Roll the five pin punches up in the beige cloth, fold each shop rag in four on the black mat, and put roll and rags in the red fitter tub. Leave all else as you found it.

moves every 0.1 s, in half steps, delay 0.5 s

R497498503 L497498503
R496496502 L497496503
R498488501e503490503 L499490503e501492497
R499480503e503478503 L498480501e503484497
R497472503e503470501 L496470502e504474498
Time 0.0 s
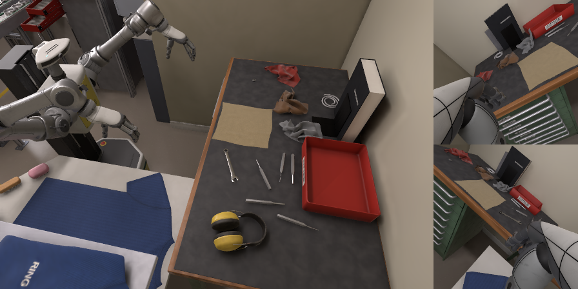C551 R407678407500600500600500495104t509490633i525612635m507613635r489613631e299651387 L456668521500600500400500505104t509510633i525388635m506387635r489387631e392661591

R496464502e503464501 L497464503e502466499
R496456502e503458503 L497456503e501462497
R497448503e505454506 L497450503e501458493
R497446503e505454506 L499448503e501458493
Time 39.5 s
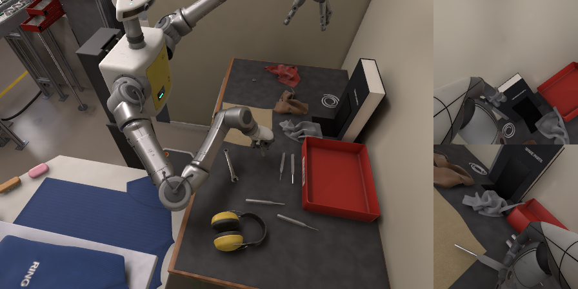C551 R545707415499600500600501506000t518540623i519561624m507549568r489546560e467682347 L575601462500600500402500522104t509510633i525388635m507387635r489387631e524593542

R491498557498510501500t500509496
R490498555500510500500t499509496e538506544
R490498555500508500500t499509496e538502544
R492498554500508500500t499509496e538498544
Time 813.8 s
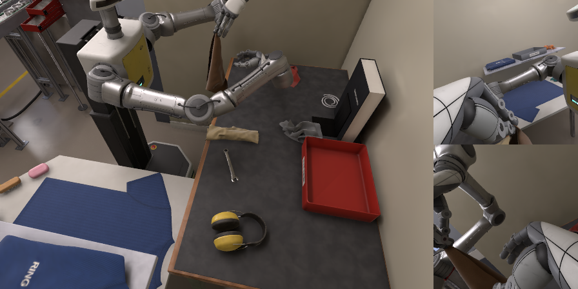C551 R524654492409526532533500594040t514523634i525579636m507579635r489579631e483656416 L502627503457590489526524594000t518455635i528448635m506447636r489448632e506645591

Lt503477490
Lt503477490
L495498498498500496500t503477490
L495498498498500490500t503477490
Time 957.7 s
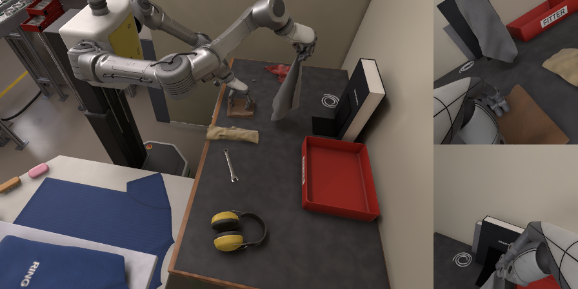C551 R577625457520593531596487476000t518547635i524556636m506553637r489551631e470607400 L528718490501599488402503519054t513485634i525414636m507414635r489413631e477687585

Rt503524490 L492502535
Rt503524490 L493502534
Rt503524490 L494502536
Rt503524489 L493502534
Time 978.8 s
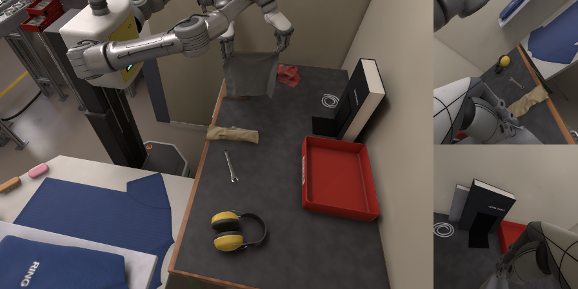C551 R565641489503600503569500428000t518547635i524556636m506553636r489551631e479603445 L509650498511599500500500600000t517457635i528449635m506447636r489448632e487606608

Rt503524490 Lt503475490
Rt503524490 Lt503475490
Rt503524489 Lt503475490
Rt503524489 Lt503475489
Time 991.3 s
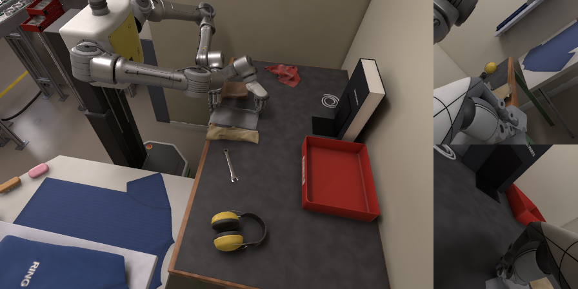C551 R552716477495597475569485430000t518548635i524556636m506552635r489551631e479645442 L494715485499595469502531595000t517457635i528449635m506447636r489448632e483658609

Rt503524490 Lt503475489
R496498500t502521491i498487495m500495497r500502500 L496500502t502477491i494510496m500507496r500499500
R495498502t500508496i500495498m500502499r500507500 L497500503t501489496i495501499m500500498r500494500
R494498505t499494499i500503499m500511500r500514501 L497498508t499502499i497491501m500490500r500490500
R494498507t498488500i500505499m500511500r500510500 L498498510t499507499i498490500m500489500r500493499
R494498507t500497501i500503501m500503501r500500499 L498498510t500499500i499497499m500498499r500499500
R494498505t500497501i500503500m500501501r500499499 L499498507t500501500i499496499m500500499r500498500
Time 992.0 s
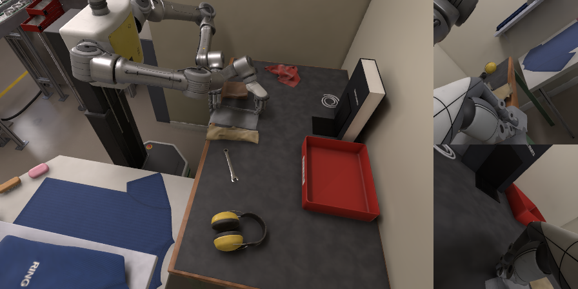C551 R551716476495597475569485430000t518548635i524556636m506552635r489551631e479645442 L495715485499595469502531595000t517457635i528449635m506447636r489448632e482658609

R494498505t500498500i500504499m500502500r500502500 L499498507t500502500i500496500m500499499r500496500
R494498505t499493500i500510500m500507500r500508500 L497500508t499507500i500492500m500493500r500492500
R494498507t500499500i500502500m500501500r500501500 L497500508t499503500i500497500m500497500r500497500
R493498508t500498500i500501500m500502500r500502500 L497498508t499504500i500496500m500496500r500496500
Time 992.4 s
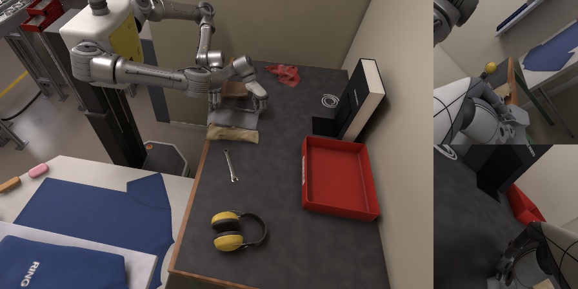C551 R551716478495597475570485430005t517539634i525560636m506562635r489562631e479645443 L495715487499595469502531595005t517461634i525441635m506437636r489440631e482657611

R493496508t500499500i500499499m500501500r500501500 L497498508t500503500m500498500r500497500
R494498505t499494500i500506500m500506500r500506500 L499500507t499506500i500494500m500494500r500493500
R496496506t499491500i500509500m500509500r500509500 L500498509t499507500i500493500m500493500r500492500
R501492511i500508500 L500494513t499506500r500494500
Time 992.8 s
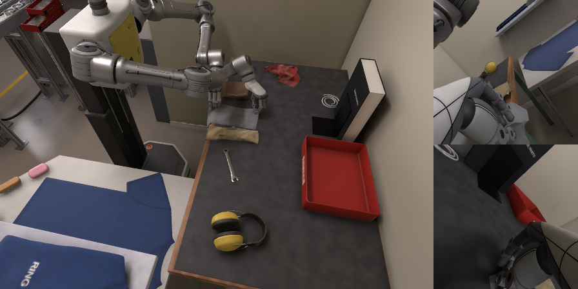C551 R550716480495597475570485430013t516536635i525567636m506565636r489565631e479646444 L495715489499595469502531595013t516464634i525435635m506435635r489435631e481655612

R502484514 L500490515
R502478510500498500500 L500484513
R503466503504496500500 L498478510500498500500
R505452496511494499500e509466476 L495472504
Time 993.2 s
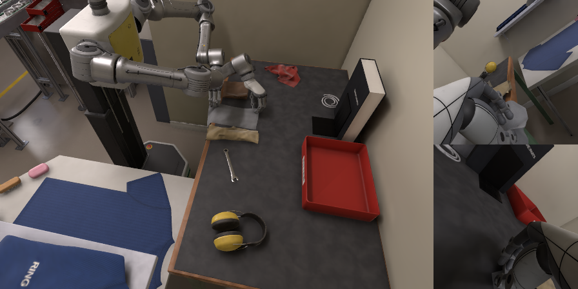C551 R549716482495597475570485430020t516532635i525569636m506569636r489569631e479646445 L495715491499595469503531595023t515469634i525430635m506430635r489429631e481653614

R503444492515490500500e507464457 L494470501500496500500
R504444489517488499500e503470448 L493474499500494500500
R504450489517488499500e503472453 L494484501500494500500
R504456489515488500500 L494492501499496498500
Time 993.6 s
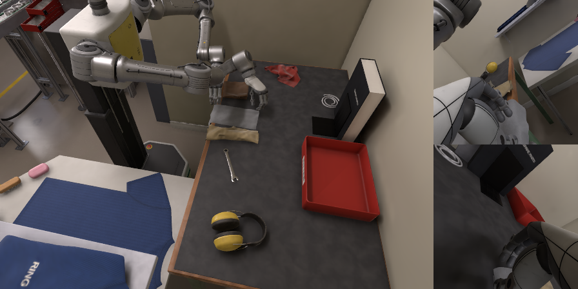C551 R551712484495597476570486430029t515528635i525574636m506573635r489574631e479643446 L496712495499595469502531595029t515472634i525427635m506427635r489426631e480649617

R502460486513488499500 L495494498499496498500
R500460480513488499500 L497496497498494501500
R500462476510490498500 L494498496498494501500
R498462472507490497500 L494496496497496499500
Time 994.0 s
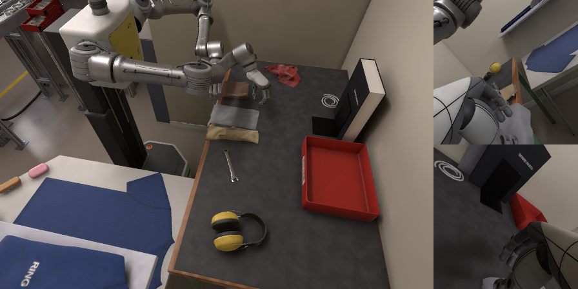C551 R552701483498599487576493435029t515528635i525574636m506573635r489574631e480636435 L495707495500595469498531595029t515472634i525427635m506427635r489426631e478649619

R497462470505490498500 L495496498497496499500
R498466468504492498500 L495496498497496499500
R497466464503492497500 L494496496497496499500
R495466460501492497500e488480459 L496498495496496500500
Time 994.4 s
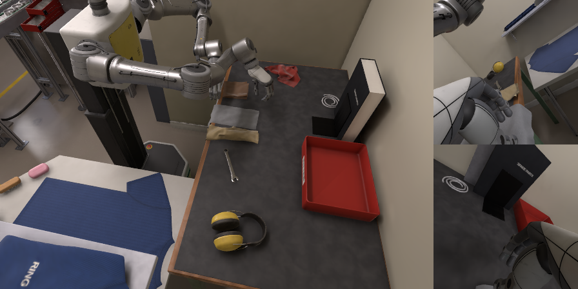C551 R553692480500600495581497442029t515528635i525574636m506573635r489574631e479631424 L495706495502595468495532595029t515472634i525427635m506427635r489426631e476653620

R495468456499494498500e487480462 L496498495496496500500
R494470452498494496500e487478457 L496498495497496499500
R492472449498494496500e483484453 L493498494497496499500
R493472446498494496500e480486452 L495496494495496498500
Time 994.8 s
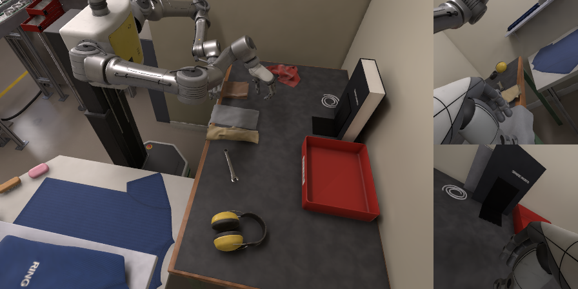C551 R554685473503600498585497448029t515528635i525574636m506573635r489574631e477628414 L494706495503594466492534594029t515472634i525427635m506427635r489426631e474656621

R491474442497494497500 L495496494495496498500
R490476441496494495500 L495500494496496500500
R489478437498492495500 L494500492496496500500
R489480432498492496500 L496498491
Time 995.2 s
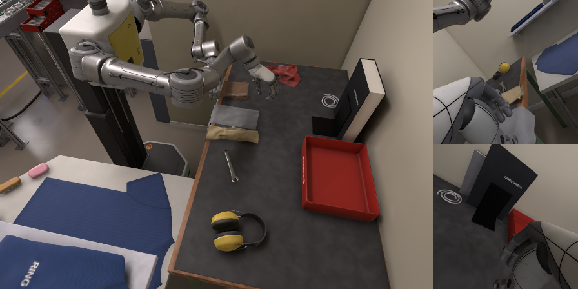C551 R553678463505600498588494452029t515528635i525574636m506573635r489574631e473623404 L494706494504593463489537592029t515472634i525427635m506427635r489426631e472660621

R488482431498494496500 L495498489497496499500
R486486427498494496500e461488448 L496498491495496498500
R488488431498494496500 L494498492495496498500e496518495
R490488441499494498500 L494498492e497512493
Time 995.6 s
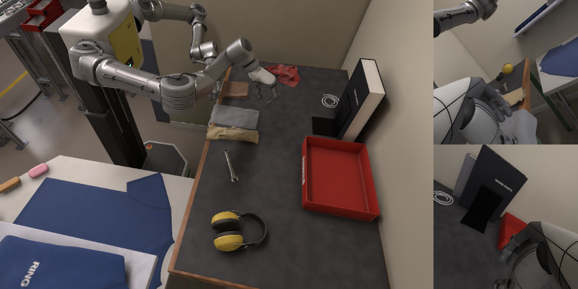C551 R551673451509599496590490457029t515528635i525574636m506573635r489574631e468620393 L493705493506592460487540591029t515472634i525427635m506427635r489426631e469665621

R492492453499494498500 L495500494498498501500e497510493
R492498464 L496502495
R494498477 L499500498499498498500
R496498491 L499498498
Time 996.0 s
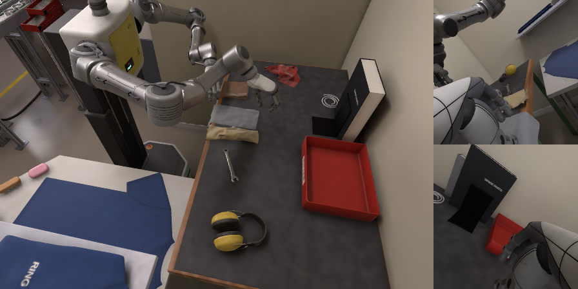C551 R550671435512599495591487462029t515528635i525574636m506573635r489574631e459618381 L493705491508590458485543589029t515472634i525427635m506427635r489426631e467669620

L497498499500500500500
hold
hold
hold
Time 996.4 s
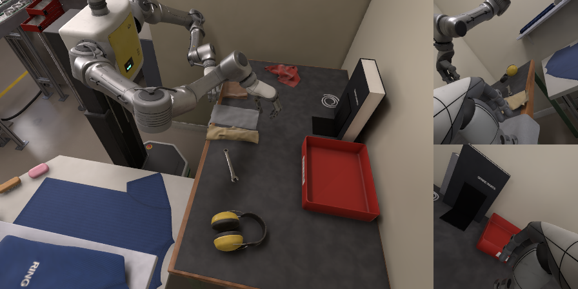C551 R548670427513599495592486464029t515528635i525574636m506573635r489574631e454617376 L493705490508590457484544588029t515472634i525427635m506427635r489426631e466672619

L498498501
R498498501
R499498503 L496498502
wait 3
R490498502500498496500 L502496499500498500500
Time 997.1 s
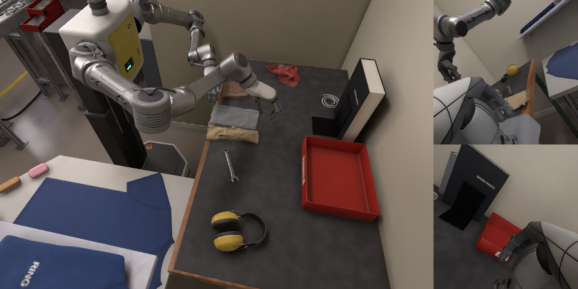C551 R548670427513599495592486464029t515528635i525574636m506573635r489574631e454617376 L493705490508590457483544588029t515472634i525427635m506427635r489426631e466672619

R484498503498496492500 L506494499500496500500
R478500506497496488500 L509492500502494499500
R474502510498494486500 L511488499502494499500
R466502513495492480500t499496500i500503500m500504500r500504500 L515486500503492501500
R460504514494492477500t499493500i500507500m500507500r500507500 L521484502503490501500
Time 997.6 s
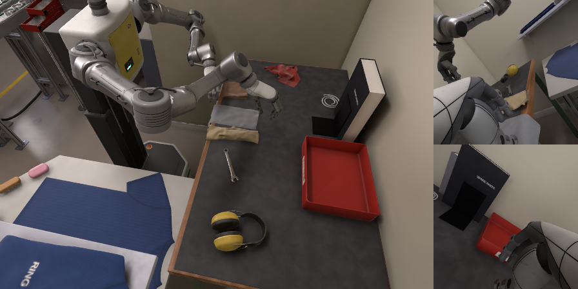C551 R548670428513599495592486464029t515528635i525574636m506573635r489574631e453617375 L493705490508590457483544588029t515472634i525427635m506427635r489426631e466672619

R457506517494490477500t498490500i500510500m500510500r500510500 L523482503502490499500
R458510519494490477500t498489499i500511500m500511500r500511500 L523482503502490499500
R458512519494492477500t498489499i500511500m500511500r500511500 L523484503500490500500
R458512519494492477500t498488500i500511500m500511500r500511500e487532491 L526484504502490499500
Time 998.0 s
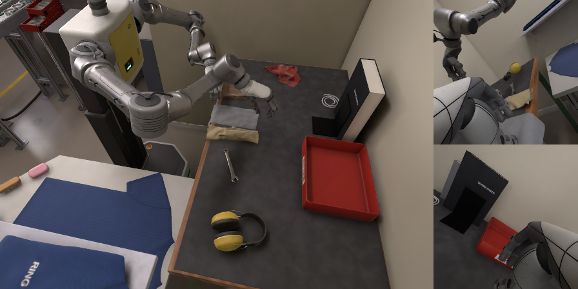C551 R544670429523597493592476468029t515528635i525574636m506573635r489574631e450620371 L496703490510590458480543588029t515472634i525427635m506427635r489426631e467672618

R457512522494490477500t498489500i500511500m500511500r500511500 L526484504503488501500
R457514522494490477500t499491500i500508500m500508500r500508500 L526482504503488501500t500502500i500498500m500498500r500498500
R458516524495490476500m500505500r500505500 L527482505502488499500t499505500i500494500m500494500r500495500
R458516524495490476500 L527484505502488499500t499508500i500491501m500491501r500492500
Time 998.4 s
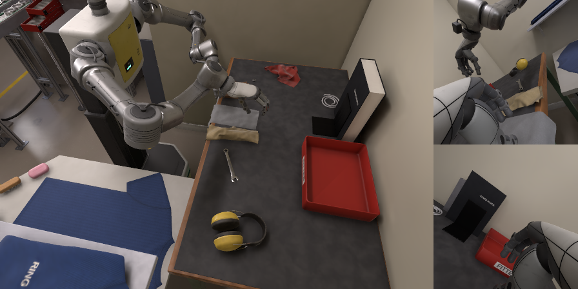C551 R536671433541591491588458476052t513517634i525585636m506585636r489586631e445628368 L501700490513591460473542587029t515472634i525427635m506427635r489426631e468672617

R458516524495492476500e491542500 L527484505503488501500t498510500i500489501m500489501r500490500
R458518524496492477500e495536504 L528482505503488501500t499508500m500492500
R458518524494492478500 L528482505503488501500i500496500
R456518524496492477500 L529484506504486500500
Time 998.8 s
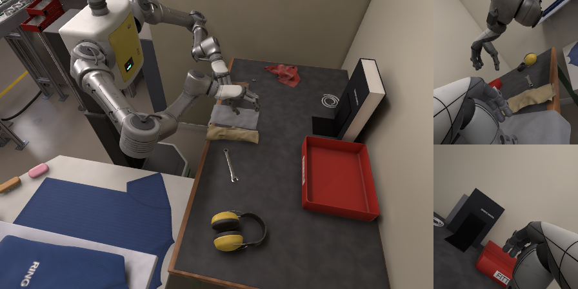C551 R528674437557581490580442484077t511504634i525597636m506597636r489598631e442636366 L507697491515592463465540585031t515473634i525426635m506426635r489425631e470671616

R452520529497492479500 L531482506505486502500r500499500
R450522530497492479500e497544512 L532482507505486502500
R447526533498492481500e499546516 L532482507503484503500
R446528536499494483500e498554519 L535482508503484503500
